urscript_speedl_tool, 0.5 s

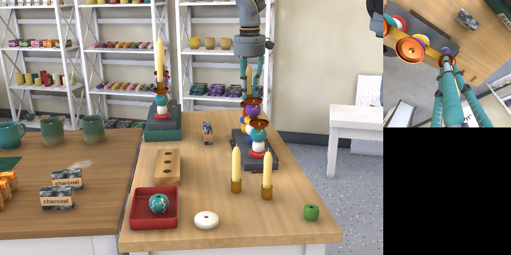R 178 360 1259, 0 100 0, -97 0 23, 26. Base. Camera 519, -1 35 94, 100 3 0

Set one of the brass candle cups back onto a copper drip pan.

speedl(in_tool([0.001, 0.000, 0.003, 0.00, 0.00, 0.42]), a=5)
rq_move(213)
set_base([0.000, 0.000, 0.000])
